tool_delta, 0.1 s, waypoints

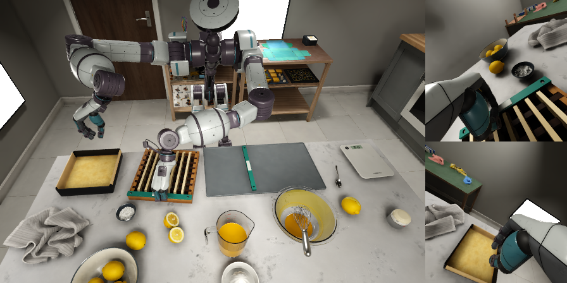R -476 655 718, 0 100 -1, -100 0 1, 15, tips 22 40 153, 30 75 154, 6 76 155. L -207 871 572, -1 100 0, 9 0 100, 0, tips 24 -48 133, 28 -65 135, 9 -55 86. Base. Camera 913, 0 70 72, 100 0 0

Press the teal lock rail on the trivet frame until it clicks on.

R500500500499501500500t500500500i500500500m500499500 L500499511t501495498i501504498m500500500 B500500500
